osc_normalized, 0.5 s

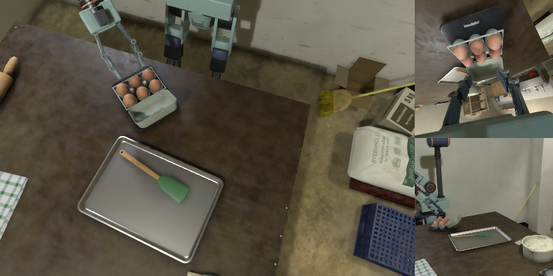R 493 -62 1050, 46 57 -68, -78 62 0, 69. Camera 875 310 1732, -32 -9 -94, -31 95 1

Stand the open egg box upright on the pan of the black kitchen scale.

[-0.107, -0.127, 0.270, 0.000, 0.000, 0.000, 0.00]
